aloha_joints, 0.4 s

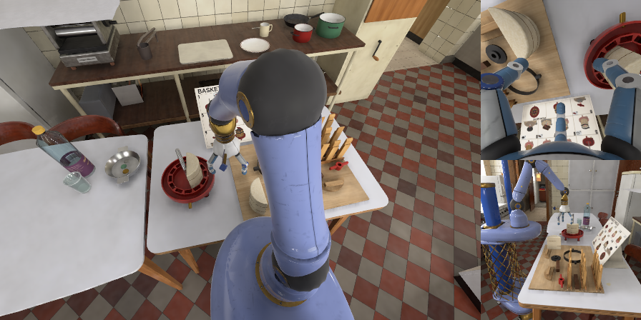R joints -24 18 -11 120 1 43 -32, 431 80 223, 1 -4 -100, 72 70 -3, 110, tips 0 -63 147, 54 31 147, -54 31 147. Torso joints 578. Base. Head -13 54. Camera 11 135 832, 57 -13 -81, -22 -97 0
[-0.417, 0.307, -0.200, 2.101, 0.023, 0.742, -0.561, 0.77, 0.000, -0.063, 0.147, 0.054, 0.031, 0.147, -0.054, 0.031, 0.147, 0.578, 0.000, 0.000, 0.000, -0.225, 0.948]

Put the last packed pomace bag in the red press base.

[-0.604, 0.322, -0.432, 2.275, -0.029, 0.600, 0.033, 0.77, 0.000, -0.063, 0.147, 0.054, 0.032, 0.147, -0.054, 0.031, 0.147, 0.577, 0.000, 0.000, 0.000, -0.225, 0.948]
